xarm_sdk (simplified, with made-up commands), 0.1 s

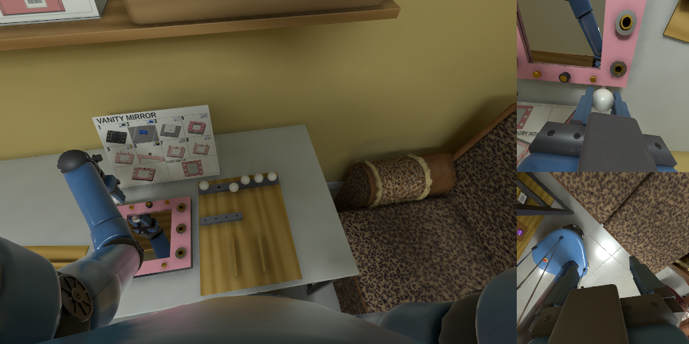R 32 -511 117, 0 0 -100, -40 -92 0, 94. L 456 531 116, 0 0 -100, -11 99 0, 35. Base. Camera 100 3 884, 54 3 -84, 5 -100 0
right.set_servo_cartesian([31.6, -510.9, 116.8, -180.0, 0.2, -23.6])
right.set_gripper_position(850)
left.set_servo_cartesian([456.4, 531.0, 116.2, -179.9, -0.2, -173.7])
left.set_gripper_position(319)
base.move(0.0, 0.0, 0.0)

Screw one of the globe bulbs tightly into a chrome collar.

right.set_servo_cartesian([31.4, -511.1, 116.6, -180.0, 0.2, -23.6])
left.set_servo_cartesian([436.2, 541.6, 117.1, -179.9, -0.2, -165.0])
left.set_gripper_position(0)
base.move(0.1, 0.1, 0.0)
